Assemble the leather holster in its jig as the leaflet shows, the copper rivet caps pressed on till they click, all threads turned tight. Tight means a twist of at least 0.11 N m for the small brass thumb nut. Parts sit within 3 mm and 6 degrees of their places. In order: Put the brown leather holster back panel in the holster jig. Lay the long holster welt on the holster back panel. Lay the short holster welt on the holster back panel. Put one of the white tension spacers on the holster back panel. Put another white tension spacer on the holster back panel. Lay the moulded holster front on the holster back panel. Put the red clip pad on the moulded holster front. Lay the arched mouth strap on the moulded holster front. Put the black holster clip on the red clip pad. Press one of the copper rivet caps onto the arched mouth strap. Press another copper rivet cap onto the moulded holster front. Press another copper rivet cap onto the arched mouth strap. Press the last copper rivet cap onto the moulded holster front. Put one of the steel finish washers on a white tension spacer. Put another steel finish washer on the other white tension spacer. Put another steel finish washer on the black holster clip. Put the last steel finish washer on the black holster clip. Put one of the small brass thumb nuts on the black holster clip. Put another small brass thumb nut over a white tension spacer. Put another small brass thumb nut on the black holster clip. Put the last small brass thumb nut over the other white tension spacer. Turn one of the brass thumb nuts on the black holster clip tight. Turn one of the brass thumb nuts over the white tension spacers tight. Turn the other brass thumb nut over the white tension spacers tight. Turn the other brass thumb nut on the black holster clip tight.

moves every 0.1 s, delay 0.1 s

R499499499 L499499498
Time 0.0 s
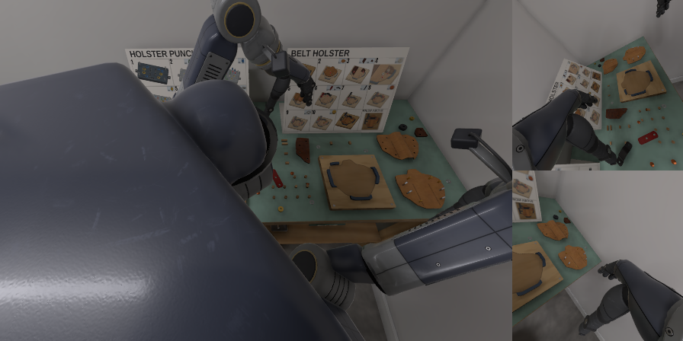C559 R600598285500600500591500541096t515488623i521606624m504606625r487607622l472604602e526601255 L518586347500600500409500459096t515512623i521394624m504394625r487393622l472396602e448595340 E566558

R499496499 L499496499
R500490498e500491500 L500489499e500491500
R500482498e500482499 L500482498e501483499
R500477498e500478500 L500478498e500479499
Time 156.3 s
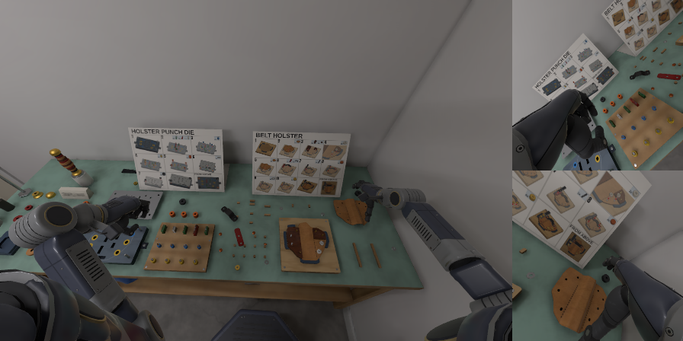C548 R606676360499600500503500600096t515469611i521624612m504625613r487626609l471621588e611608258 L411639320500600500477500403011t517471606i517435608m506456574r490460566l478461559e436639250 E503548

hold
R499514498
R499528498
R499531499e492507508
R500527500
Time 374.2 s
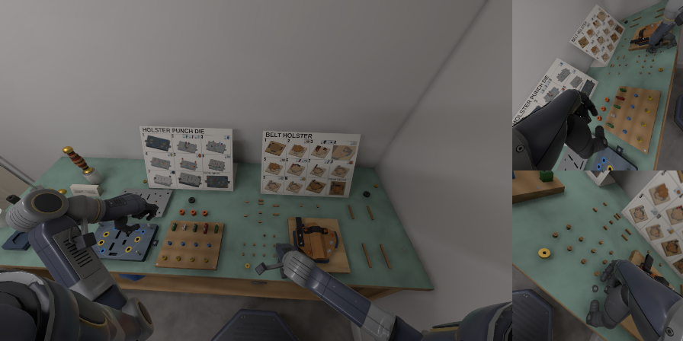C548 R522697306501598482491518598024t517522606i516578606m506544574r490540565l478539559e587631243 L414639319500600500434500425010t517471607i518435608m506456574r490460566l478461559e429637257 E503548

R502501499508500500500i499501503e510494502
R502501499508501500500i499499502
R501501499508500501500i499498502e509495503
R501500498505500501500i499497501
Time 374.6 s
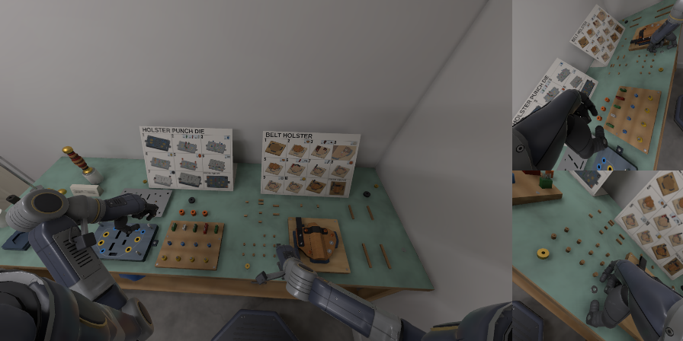C548 R522697307501600495491505599023t517522606i516577609m506544574r490540566l478539559e591629243 L414639319500600500434500425010t517471607i518435608m506456574r490460566l478461559e429637256 E503548

R501499498i500497500e505497506
R501497499i500497499e503497506
R500493500t500501500i500502498
R500486500t501503500i501494498
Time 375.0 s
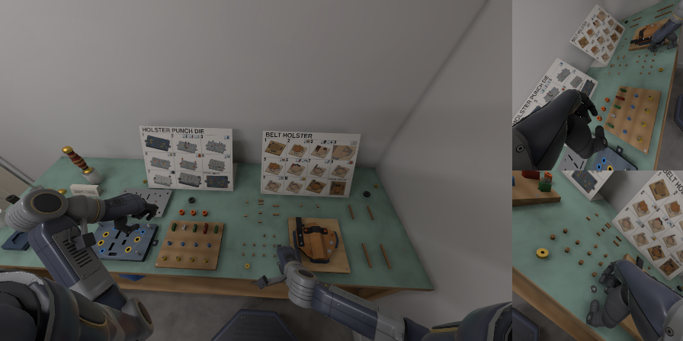C548 R522697306500600500491500600021t517522606i516574610m506544574r490540566l478539559e594627245 L414638319500600500434500425010t517471607i518435608m506456574r490460566l478461559e429637256 E503548

R501480500
R500478500t501503500
R500480501t500502500
R500487500t499498500
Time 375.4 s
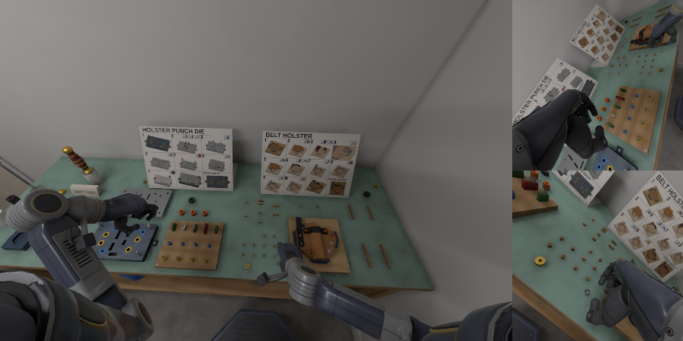C548 R522689307500600500491500600016t518525606i517568608m506544574r490540566l478539559e595626245 L414639319500600500434500425010t517471607i518435608m506456574r490460566l478461559e429637256 E503548

Rt499500499i500496499m500500499r500501499l501500499
Rt500499500i500499500m500500501r500500501l501500500
Rt500503499i500497499m500500499r500500499l500500499
Rt501502500i500501500m500500501r500500501l500500501
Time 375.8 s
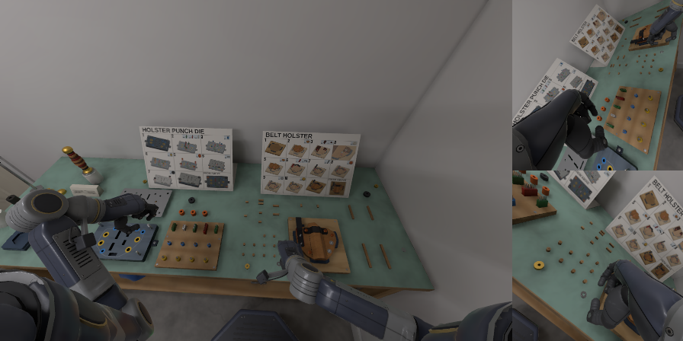C548 R522686307500600500491500600014t517525606i517566607m506544574r490540566l479539559e596626245 L414639319500600500434500425010t517471607i518435608m506456574r490460566l478461559e429637256 E503548

Rt500501500
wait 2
R499502499500512500500e490507505
R498505499500525500500e480512511
R498506499500529500500e475513514
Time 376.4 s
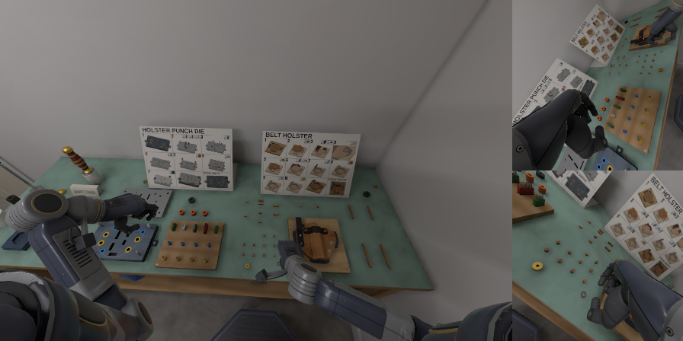C548 R522686307500600500498500600013t517527606i517567607m506544574r490540566l479539560e594627246 L414639319500600500434500425010t517471607i518435608m506456574r490460566l478461559e429637256 E503548

R498507499501528500500e474513511
R498510498500523499500e474513504
R498514498500516499500e479509501
R499517499500508500500e489504504
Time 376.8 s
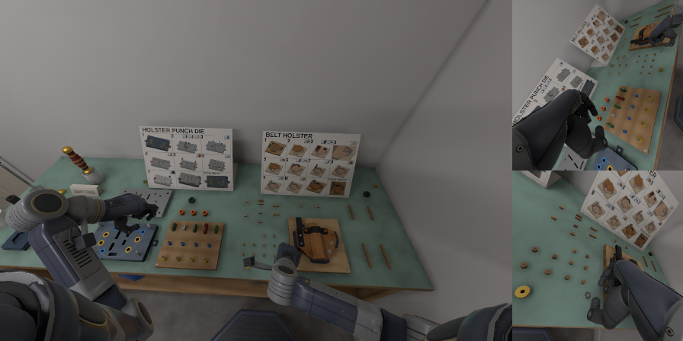C548 R521690307500600500538500592013t517527606i517567607m506544574r490540566l479539560e583633250 L414639319500600500434500425010t517471607i518435608m506456574r490460566l478461559e429637256 E503548

R500518500
R501514499
R501509499t500504500i500496500
hold
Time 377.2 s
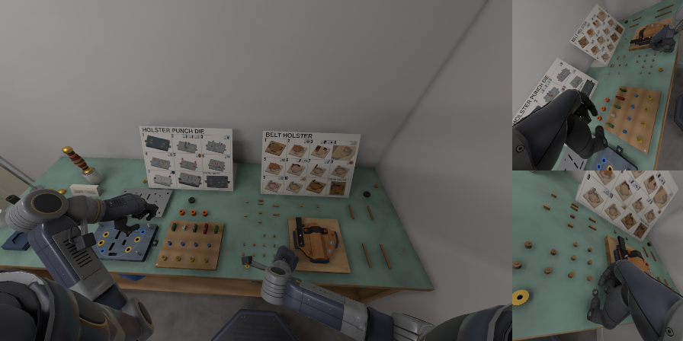C548 R521697307500600500545500589013t517527606i517567607m506544574r490540566l479539560e580634251 L414639319500600500434500425010t517471607i518435608m506456574r490460566l478461559e429637256 E503548

R500501499t500504500i500496500
Ri500496501
Rt500502501i500496501
Rt500502500i500496500
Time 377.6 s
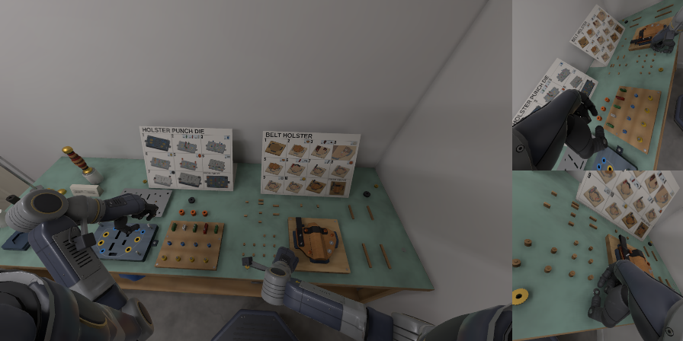C548 R521698307500600500545500589007t517531606i518562607m506544574r490540566l479539560e580634251 L414639319500600500434500425010t517471607i518435608m506456574r490460566l478461559e429637256 E503548

R500501499500500500500t500503500i500495500
Rt500503500
Ri500498501
R500501498t501501499i501499499m500500499r500500499l500500499
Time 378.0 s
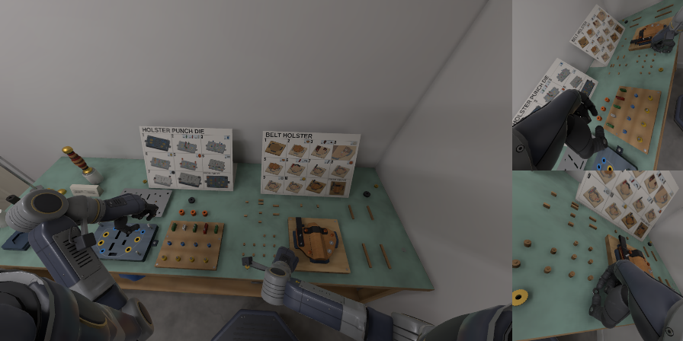C548 R521698307500600500545500589002t517533607i518559608m506544574r490540566l479539560e580634251 L414639319500600500434500425010t517471607i518435608m506456574r490460566l478461559e429637256 E503548

Rt501502498i501497498m500500497r500500497l500500497
Rl501500497
Rt500504498i500496498m500500497r500500497
Ri500496499m500500497r500500497l501501498
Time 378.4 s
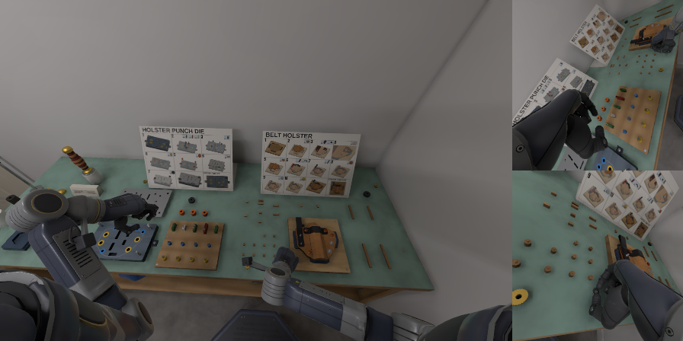C548 R521698307500600500545500589003t517533606i519559607m507544572r490540563l479539557e580634251 L414639319500600500434500425010t517471607i518435608m506456574r490460566l478461559e429637256 E503548

R500500499m500500497l500500498
R500497499m500500497r500500497l500500498
R500494499t501504498m500500497r500500497l500500498
R501492499t501503498m500500497
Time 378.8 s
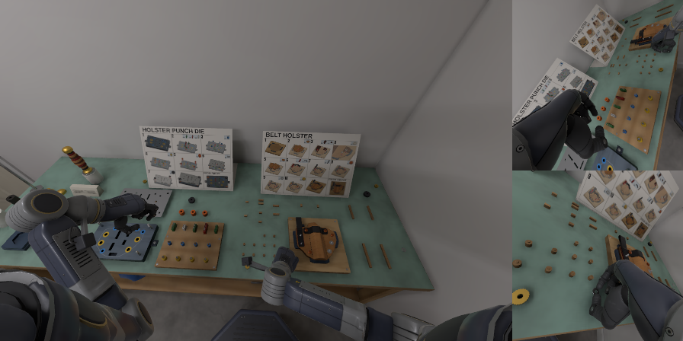C548 R521697307500600500545500589002t517534606i518558608m507544568r490540560l479540555e580634251 L414639319500600500434500425010t517471607i518435608m506456574r490460566l478461559e429637256 E503548

R501492499t501502499i501497498r499501499l500501499
Rt500502499m500500501r499502500l500501500
Rr500501501l500500501
Ri500497499
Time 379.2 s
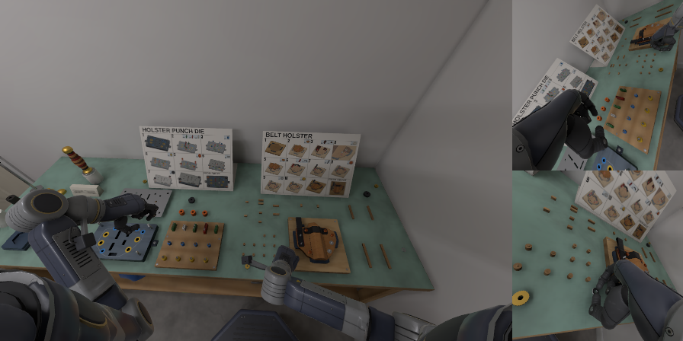C548 R521695307500600500545500589002t518533606i519558608m507544566r490541559l478541553e581634251 L414639319500600500434500425010t517471607i518435608m506456574r490460566l478461559e429637256 E503548

hold
R501499499
hold
R500496499t500503499i501496498
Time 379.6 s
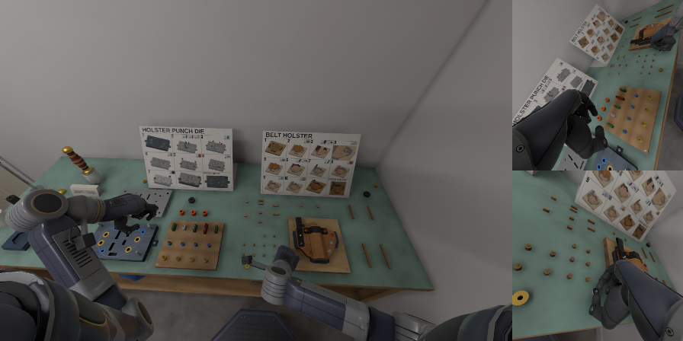C548 R521695307500600500545500589002t517533606i518558608m507544567r490541560l478540554e581634251 L414639319500600500434500425010t517471607i518435608m506456574r490460566l478461559e429637256 E503548

R500491499
R500487499m500500499r499501499l500501499
R501486499t500504498
R501487499
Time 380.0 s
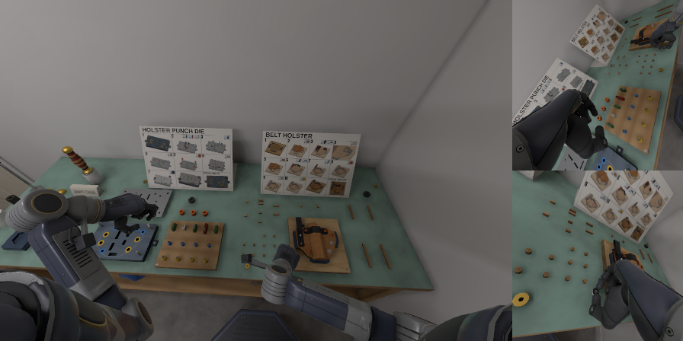C548 R521690307500600500545500589002t517533607i519558608m507544567r490542559l478541554e581633251 L414639319500600500434500425010t517471607i518435608m506456574r490460566l478461559e429637256 E503548

R501487499
R500489499
hold
hold
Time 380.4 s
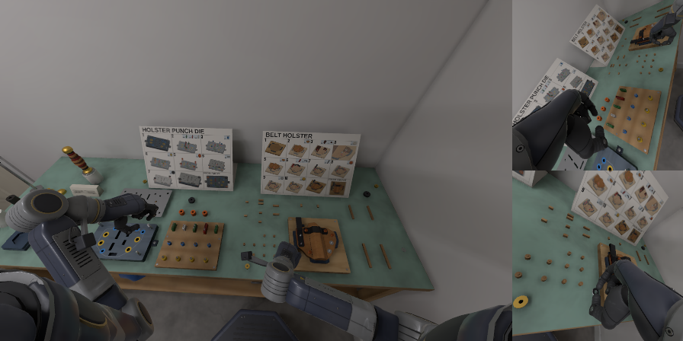C548 R521686307500600500545500589002t517533607i519558608m507544566r490542559l478541553e581633252 L414639319500600500434500425010t517471607i518435608m506456574r490460566l478461559e429637256 E503548

hold
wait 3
R510493506
R521486514
R531488521500502500500
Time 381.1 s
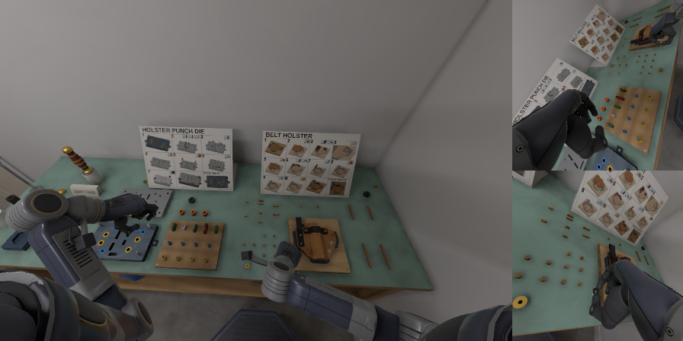C548 R522685308500600500545500589002t517533607i519558608m507544566r490542559l478541553e583633252 L414639319500600500434500425010t517471607i518435608m506456574r490460566l478461559e429637256 E503548

R537494524500503500500
R537497524500503500500
R532501521501503500500
R521508514
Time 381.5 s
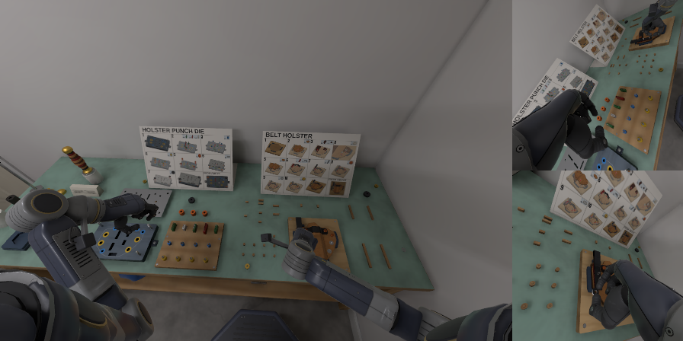C548 R537681318500600499548500588002t517533607i519558608m507544566r490542559l478541553e591629252 L414639319500600500434500425010t517471607i518435608m506456574r490460566l478461559e429637256 E503548

R510512506
R504509501
R501503500500500500500
hold
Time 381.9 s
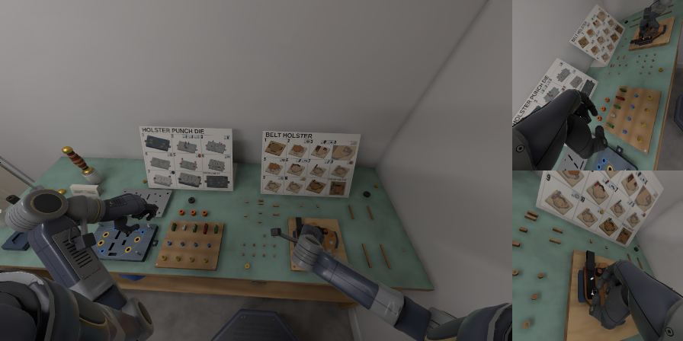C548 R543685322500600500549500587002t517533607i519558608m507544566r490542559l478541553e593627251 L414639318500600500434500425010t517471607i518435608m506456574r490460566l478461559e429637256 E503548

hold
hold
R500500498
R500501498
R500501499
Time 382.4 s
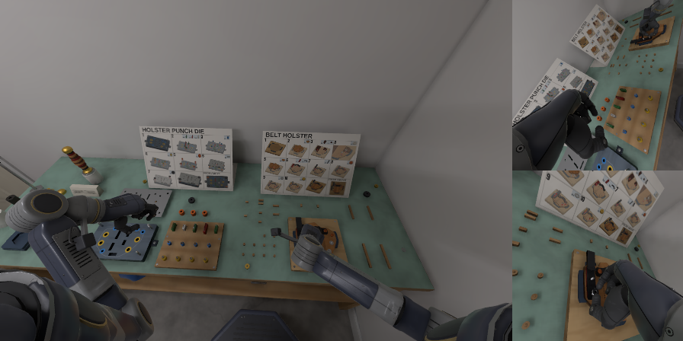C548 R543685322500600500549500587002t517533607i519558608m507544566r490542559l478541553e593627252 L414639318500600500434500425010t517471607i518435608m506456574r490460566l478461559e429637256 E503548

R500501499
R500501499
R501502499
hold
